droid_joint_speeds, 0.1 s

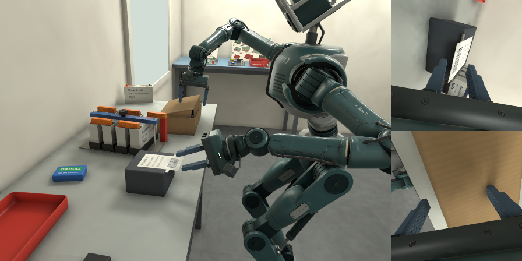R joints 118 25 -119 100 -72 69 -25, 470 -94 101, 10 0 -100, 100 1 10, 98. L joints 116 119 -132 131 -155 22 -43, 415 431 86, 93 -2 -36, 36 -1 93, 34. Torso joints 334. Base. Camera 295 1107 460, 12 -92 -38, -99 -14 2

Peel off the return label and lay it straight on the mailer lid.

[-0.13, -0.06, 0.03, -0.22, 0.17, 0.14, -0.19, 0.11, 0.08, -0.04, -0.09, -0.03, -0.06, 0.02, 0.05, 0.69, 0.000, 0.000, 0.000, 0.00]
